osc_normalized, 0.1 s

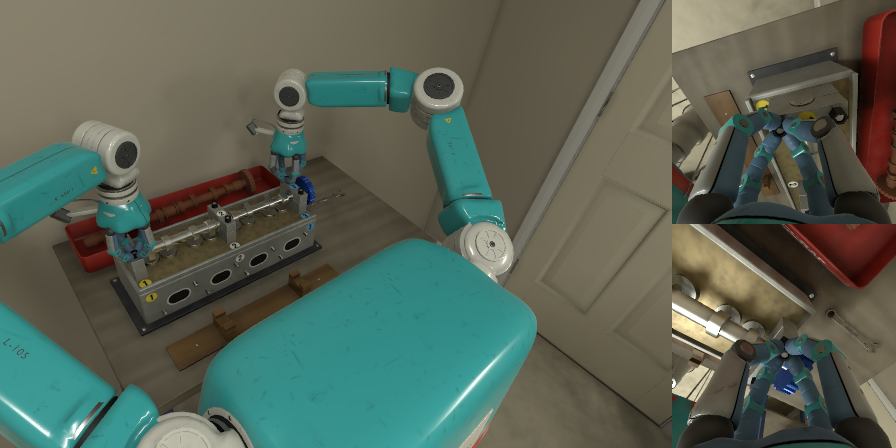R 520 -225 164, -1 0 -100, -19 -98 0, 7, tips 0 -10 123, 11 0 123, 0 11 123, -10 0 123. L 478 151 164, 1 -1 -100, 87 49 1, 7, tips 0 8 122, 13 0 123, 0 -12 122, -7 0 122. Base. Camera -132 300 732, 52 -57 -64, -66 -74 12

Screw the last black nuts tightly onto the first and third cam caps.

[0.000, 0.000, 0.000, 0.000, 0.000, 0.000, 1.00, 0.000, 0.000, 0.000, 0.000, 0.000, 0.000, 0.000, 0.000, 0.000, 0.000, 0.000, 0.000, 0.000, 0.002, 0.000, 0.004, 0.002, -0.318, 1.00, 0.000, 0.000, 0.000, 0.000, 0.000, 0.000, 0.000, 0.000, 0.000, 0.000, 0.000, 0.000, 0.000, 0.000, 0.000]
